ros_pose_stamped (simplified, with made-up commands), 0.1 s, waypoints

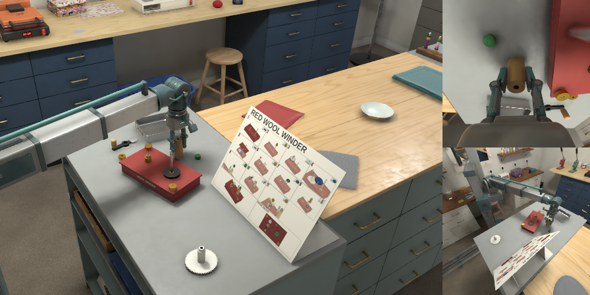R 479 -698 48, 0 0 -100, -48 88 0, 33. Base. Camera -911 -515 986, 80 -20 -56, -22 -98 4
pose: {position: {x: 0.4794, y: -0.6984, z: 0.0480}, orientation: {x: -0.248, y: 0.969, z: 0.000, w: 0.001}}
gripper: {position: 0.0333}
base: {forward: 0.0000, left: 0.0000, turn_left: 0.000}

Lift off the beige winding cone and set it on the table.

pose: {position: {x: 0.4793, y: -0.6986, z: 0.0443}, orientation: {x: -0.249, y: 0.969, z: 0.000, w: 0.002}}
gripper: {position: 0.0505}
